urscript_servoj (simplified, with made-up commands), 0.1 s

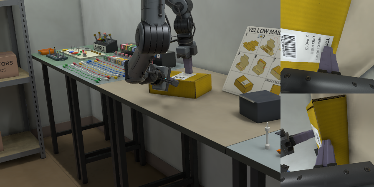R joints -16 12 -55 83 46 0 -75, 352 -45 889, 92 13 -37, -37 -5 -93, 0. L joints 72 -6 -123 60 -54 -10 79, 483 -28 908, 15 2 -99, 98 14 15, 0. Torso joints 632. Base. Camera -969 -1136 1327, 69 67 -27, 68 -73 -7
right: servoj([-0.2759, 0.2077, -0.9643, 1.4485, 0.8108, 0.0067, -1.3112])
right: rq_move(255)
left: servoj([1.2539, -0.1125, -2.1392, 1.0488, -0.9342, -0.1768, 1.3825])
left: rq_move(255)
set_torso([0.632])
set_base([0.000, 0.000, 0.0000])

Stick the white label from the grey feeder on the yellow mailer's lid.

right: servoj([-0.2656, 0.2009, -0.9546, 1.4351, 0.7916, -0.0303, -1.3084])
left: servoj([1.2429, -0.0961, -2.1287, 1.1313, -0.9488, -0.2256, 1.4275])
set_torso([0.631])
set_base([0.000, 0.000, 0.0001])
